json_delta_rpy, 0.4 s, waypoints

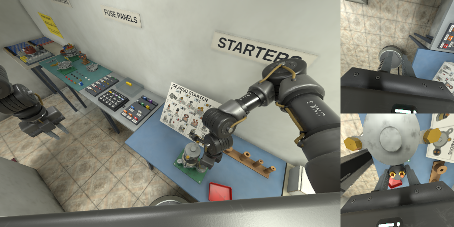R 318 -183 160, -1 1 -100, 85 -52 -1, 43. L 424 440 301, 0 0 -100, 72 -69 0, 26. Base. Camera 126 -5 777, 62 -4 -78, -6 -100 0

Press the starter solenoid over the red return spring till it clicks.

{"right": {"position": {"x": 0.0, "y": 0.0, "z": -20.0}, "rotation": {"roll": -0.4, "pitch": -0.6, "yaw": -0.5}, "grip": 0.31}, "left": {"position": {"x": -0.2, "y": 0.6, "z": -0.4}}, "base": {"forward": -0.8, "left": 0.0, "turn_left": 0.0}}
